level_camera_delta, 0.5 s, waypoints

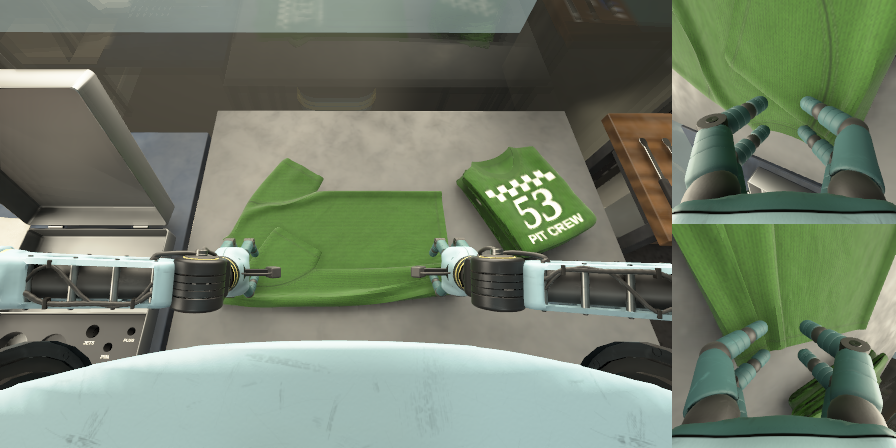R 217 623 208, 0 91 41, 0 -41 91, 32, tips 18 -25 131, 19 24 131, -19 24 131, -19 -24 131. L -183 622 206, 0 91 41, 0 41 -91, 33, tips 19 25 131, 19 -24 131, -19 -24 131, -19 24 131. Base. Head 0 64. Camera 659, 0 90 43, 100 0 0

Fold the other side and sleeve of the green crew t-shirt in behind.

R500478530484500500501i500501500m500500500r500500500 L502477534485500500499t500500500i500500500m500500500r500500500 B500500500
